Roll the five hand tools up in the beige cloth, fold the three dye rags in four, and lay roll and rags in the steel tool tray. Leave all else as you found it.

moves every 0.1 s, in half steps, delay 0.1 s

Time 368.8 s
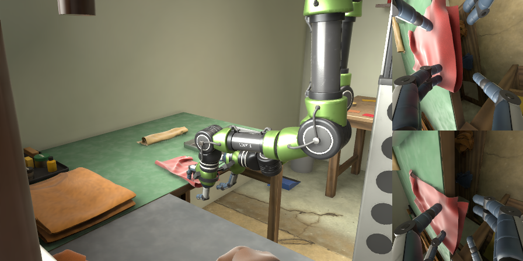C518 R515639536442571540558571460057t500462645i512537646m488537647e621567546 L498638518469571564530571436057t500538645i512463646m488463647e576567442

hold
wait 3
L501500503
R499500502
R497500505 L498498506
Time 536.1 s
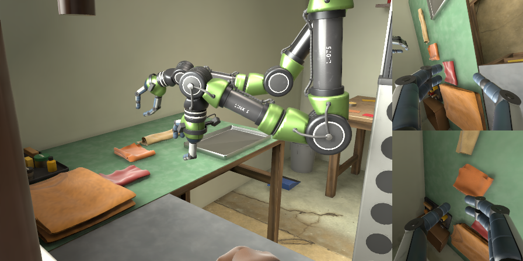C518 R445583583449584519579554471026t500478646i512521647m488521647e573551553 L488590492472571564529570435057t500538645i512464647m488463646e579564445

R503444499e497444501 L503444499e497446501
R503444499e497444501 L502446501e497446501
R502444501e497444501 L502446501e497446501
R502446501e497444501 L502446501e497446501
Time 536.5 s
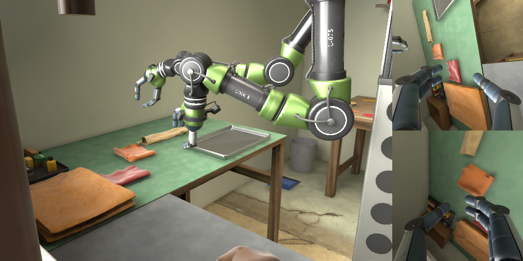C518 R445574583449584519579554471026t500478646i512521647m488521647e573542553 L488581492472571564529570435057t500538645i512464647m488463646e579555445

R502444501e497444501 L503444499e497446501
R503446499e499444502 L503446499e499446502
R503454499e500444500 L503454499e500446500
R503464499e500454500 L503466499e503454499
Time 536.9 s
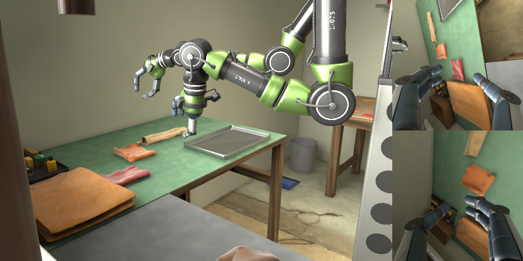C518 R445565583449584519579554471026t500478646i512521647m488521647e573533553 L488572492472571564529570435057t500538645i512464647m488463646e579546445

Re500470500 L503480499e500470500
hold
hold
hold
